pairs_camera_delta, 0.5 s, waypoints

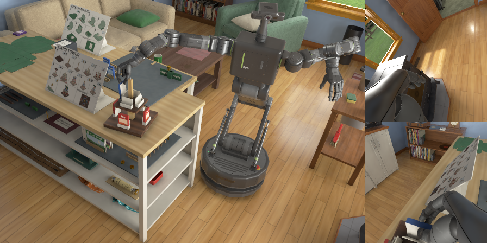R -326 -216 1810, -18 98 5, -92 -18 35, 8, tips 15 33 125, 23 55 125, 6 56 125, -11 43 56, -22 41 51. L 753 -150 1757, -7 79 60, -13 -61 78, 96, tips 15 12 123, 21 -106 124, 4 -106 125, -13 -107 122, -28 -104 102. Base. Camera 1183, 7 -79 -60

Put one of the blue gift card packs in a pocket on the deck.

R: position x=-1 y=+13 z=-1 rotation rx=+4.9 ry=-0.8 rz=+1.5 grip=-8 thumb thumb_x=+1 thumb_y=+12 thumb_z=-3 index index_x=-1 index_y=-6 index_z=-2 middle middle_x=+0 middle_y=-6 middle_z=-3 ring ring_x=+0 ring_y=+0 ring_z=+0 little little_x=+1 little_y=-1 little_z=+1 | L: position x=+0 y=+0 z=+0 | base forward=+0 left=+0 turn_left=+0.0
